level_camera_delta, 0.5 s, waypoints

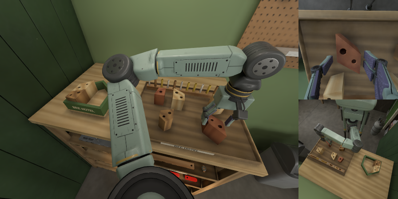R 261 367 254, 1 100 0, -98 1 22, 76. Base. Head 2 45. Camera 450, 0 70 71, 100 0 0

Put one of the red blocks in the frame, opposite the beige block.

R500501500500500500472
